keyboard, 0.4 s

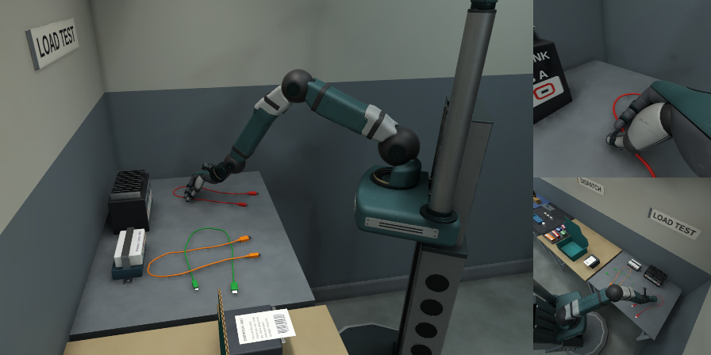R -291 691 1292, -57 77 -31, -47 0 88, 2, tips 16 34 125, 16 58 125, 6 44 74. Base. Camera 705, 0 43 90, 100 0 0

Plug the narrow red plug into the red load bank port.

> a23 w52 e3 x2 thumb -1 1 0
